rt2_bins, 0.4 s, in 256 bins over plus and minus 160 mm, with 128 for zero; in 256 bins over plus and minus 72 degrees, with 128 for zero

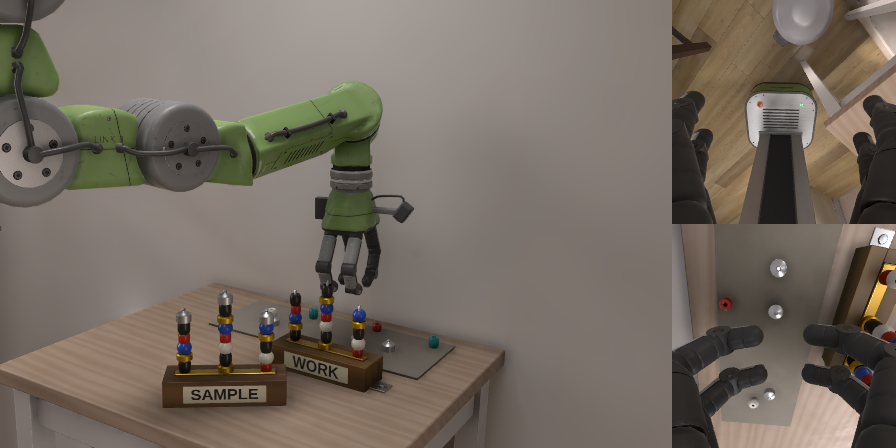R 357 -592 907, -3 -1 -100, -86 51 2, 29, tips 18 -22 130, 18 22 130, -18 22 130, -18 -22 130. L 460 -11 987, 0 0 -100, 0 -100 0, 126, tips 18 74 147, 18 -74 147, -18 -74 147, -18 74 147. Base. Camera -658 -377 1253, 96 -18 -23, -18 -98 3

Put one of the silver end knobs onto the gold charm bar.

0 136 129 88 129 127 129 197 128 128 128 128 128 128 128 128 128 128 128 128 128 128 128 128 128 128 0 128 128 128 128 128 128 128 128 128 128 128 128 128 128 128
